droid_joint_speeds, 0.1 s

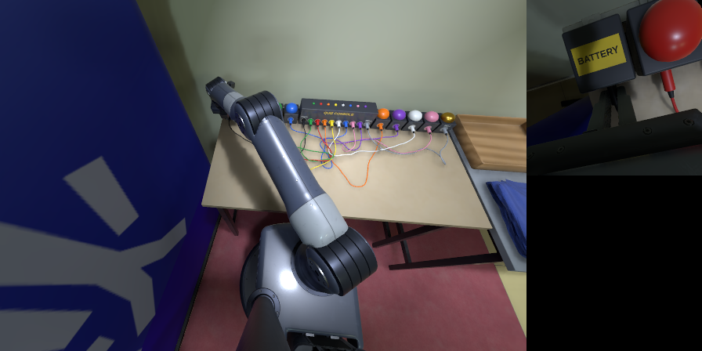R joints -35 78 31 -13 56 41, 673 379 38, 33 0 -94, 0 -100 0, 12. Torso joints 498. Base. Head 5 62. Camera 3 160 729, 47 4 -88, 9 -100 0

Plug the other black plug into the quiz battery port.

[-0.02, -0.13, 0.25, 0.06, -0.07, 0.03, 1.00, 0.000, 0.000, 0.000, 0.00, 0.00, 0.00]
